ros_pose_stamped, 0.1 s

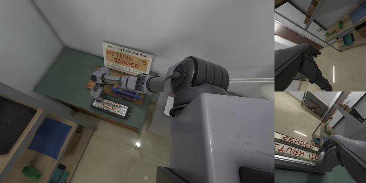R 480 -360 870, 1 2 -100, 51 86 2, 10, tips 14 30 124, 22 65 125, 5 45 63, -12 43 55, -28 40 51. L 276 281 933, -1 34 -94, -92 -37 -12, 96, tips 15 12 123, 26 -105 124, 5 -106 125, -16 -106 122, -40 -102 103. Base. Head -83 66. Camera 167 -59 1751, 5 -40 -91, -99 -12 0
right_pose: {position: {x: 0.4799, y: -0.3601, z: 0.8704}, orientation: {x: 0.264, y: 0.964, z: 0.011, w: 0.000}}
right_gripper: {position: 0.0101}
right_thumb: {thumb_x: 0.0144, thumb_y: 0.0299, thumb_z: 0.1242}
right_index: {index_x: 0.0221, index_y: 0.0653, index_z: 0.1253}
right_middle: {middle_x: 0.0050, middle_y: 0.0447, middle_z: 0.0628}
right_ring: {ring_x: -0.0118, ring_y: 0.0428, ring_z: 0.0554}
right_little: {little_x: -0.0277, little_y: 0.0398, little_z: 0.0508}
left_pose: {position: {x: 0.2765, y: 0.2807, z: 0.9326}, orientation: {x: -0.821, y: 0.544, z: 0.098, w: 0.141}}
left_gripper: {position: 0.0960}
left_thumb: {thumb_x: 0.0151, thumb_y: 0.0120, thumb_z: 0.1231}
left_index: {index_x: 0.0259, index_y: -0.1054, index_z: 0.1244}
left_middle: {middle_x: 0.0050, middle_y: -0.1062, middle_z: 0.1253}
left_ring: {ring_x: -0.0161, ring_y: -0.1062, ring_z: 0.1217}
left_little: {little_x: -0.0397, little_y: -0.1020, little_z: 0.1032}
base: {forward: 0.0000, left: 0.0000, turn_left: 0.000}
head: {pan: -1.449, tilt: 1.151}

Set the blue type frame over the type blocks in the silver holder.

right_pose: {position: {x: 0.4796, y: -0.3584, z: 0.8952}, orientation: {x: 0.264, y: 0.965, z: 0.012, w: 0.000}}
right_gripper: {position: 0.0155}
right_thumb: {thumb_x: 0.0144, thumb_y: 0.0249, thumb_z: 0.1242}
right_index: {index_x: 0.0221, index_y: 0.0683, index_z: 0.1253}
right_middle: {middle_x: 0.0050, middle_y: 0.0432, middle_z: 0.0683}
right_ring: {ring_x: -0.0118, ring_y: 0.0413, ring_z: 0.0599}
right_little: {little_x: -0.0277, little_y: 0.0388, little_z: 0.0543}
left_pose: {position: {x: 0.2763, y: 0.2806, z: 0.9326}, orientation: {x: -0.821, y: 0.544, z: 0.098, w: 0.141}}
left_thumb: {thumb_x: 0.0150, thumb_y: 0.0120, thumb_z: 0.1231}
left_ring: {ring_x: -0.0161, ring_y: -0.1064, ring_z: 0.1217}
